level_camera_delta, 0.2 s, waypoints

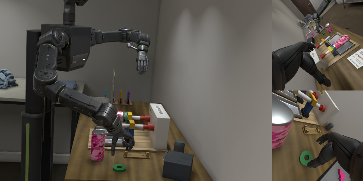R -16 545 1284, 3 100 -1, 72 -1 70, 72, tips 12 -3 104, 20 81 105, 5 82 105, -8 34 56, -18 33 50. L 39 294 1831, -4 100 1, -9 -1 100, 81, tips 12 21 98, 18 -99 98, 3 -100 100, -11 -100 96, -23 -96 80. Base. Camera 624, 2 22 98, 100 -9 0

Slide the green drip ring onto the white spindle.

R500529488501508503501t500500500i500501500m500500500r500500499l500500500 L500500500t500500500i500500500m500500500r500500500l499499500 B500500500
